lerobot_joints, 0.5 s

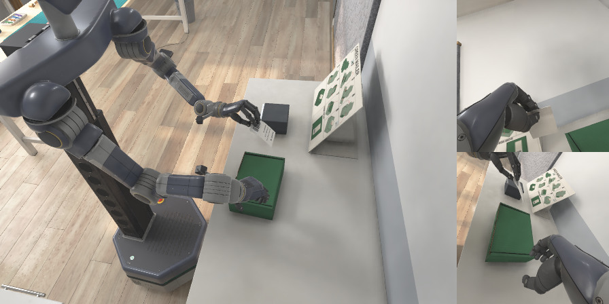R joints -2 41 13 76 26 -101 -61, 561 -155 152, 0 0 -100, 50 86 0, 42, tips 15 18 124, 21 75 125, 4 75 125, -12 76 121, -27 78 109. L joints 94 40 -130 99 68 35 -23, 515 169 178, 85 -33 -42, -46 -8 -88, 0, tips 15 -40 123, 22 -50 125, 5 -53 125, -12 -53 120, -27 -48 109. Torso joints 632. Base. Camera 709 -662 973, -24 63 -74, 96 26 -8
{"right_j1.pos": -1.6, "right_j2.pos": 40.7, "right_j3.pos": 13.3, "right_j4.pos": 76.2, "right_j5.pos": 26.4, "right_j6.pos": -100.6, "right_j7.pos": -60.8, "right_grip.pos": 44, "right_thumb_x.pos": 14.7, "right_thumb_y.pos": 18.1, "right_thumb_z.pos": 124.3, "right_index_x.pos": 20.8, "right_index_y.pos": 75.0, "right_index_z.pos": 125.5, "right_middle_x.pos": 4.1, "right_middle_y.pos": 75.3, "right_middle_z.pos": 125.5, "right_ring_x.pos": -12.5, "right_ring_y.pos": 76.3, "right_ring_z.pos": 121.5, "right_little_x.pos": -27.5, "right_little_y.pos": 78.2, "right_little_z.pos": 109.1, "left_j1.pos": 94.2, "left_j2.pos": 40.2, "left_j3.pos": -129.6, "left_j4.pos": 99.0, "left_j5.pos": 68.1, "left_j6.pos": 34.6, "left_j7.pos": -23.0, "left_grip.pos": 0, "left_thumb_x.pos": 15.3, "left_thumb_y.pos": -40.3, "left_thumb_z.pos": 123.3, "left_index_x.pos": 21.8, "left_index_y.pos": -50.1, "left_index_z.pos": 125.3, "left_middle_x.pos": 4.5, "left_middle_y.pos": -52.7, "left_middle_z.pos": 125.3, "left_ring_x.pos": -12.5, "left_ring_y.pos": -52.9, "left_ring_z.pos": 120.4, "left_little_x.pos": -27.3, "left_little_y.pos": -48.1, "left_little_z.pos": 108.8, "t1.pos": 631.6, "forward.pos": 0.0, "left.pos": 0.0, "turn_left.pos": 0.0}

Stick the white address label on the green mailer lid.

{"right_j1.pos": -1.6, "right_j2.pos": 40.7, "right_j3.pos": 13.3, "right_j4.pos": 76.2, "right_j5.pos": 26.4, "right_j6.pos": -100.7, "right_j7.pos": -60.8, "right_grip.pos": 44, "right_thumb_x.pos": 14.8, "right_thumb_y.pos": 17.9, "right_thumb_z.pos": 124.3, "right_index_x.pos": 21.0, "right_index_y.pos": 75.0, "right_index_z.pos": 124.8, "right_middle_x.pos": 4.3, "right_middle_y.pos": 74.9, "right_middle_z.pos": 124.8, "right_ring_x.pos": -12.5, "right_ring_y.pos": 76.1, "right_ring_z.pos": 121.4, "right_little_x.pos": -27.5, "right_little_y.pos": 78.0, "right_little_z.pos": 109.1, "left_j1.pos": 88.1, "left_j2.pos": 23.6, "left_j3.pos": -125.9, "left_j4.pos": 96.2, "left_j5.pos": 71.2, "left_j6.pos": 31.5, "left_j7.pos": -38.8, "left_grip.pos": 0, "left_thumb_x.pos": 15.6, "left_thumb_y.pos": -49.7, "left_thumb_z.pos": 119.2, "left_index_x.pos": 20.3, "left_index_y.pos": -40.8, "left_index_z.pos": 121.5, "left_middle_x.pos": 4.7, "left_middle_y.pos": -49.0, "left_middle_z.pos": 123.3, "left_ring_x.pos": -12.4, "left_ring_y.pos": -52.7, "left_ring_z.pos": 120.3, "left_little_x.pos": -27.8, "left_little_y.pos": -48.4, "left_little_z.pos": 109.4, "t1.pos": 630.9, "forward.pos": 0.1, "left.pos": -0.1, "turn_left.pos": 0.0}
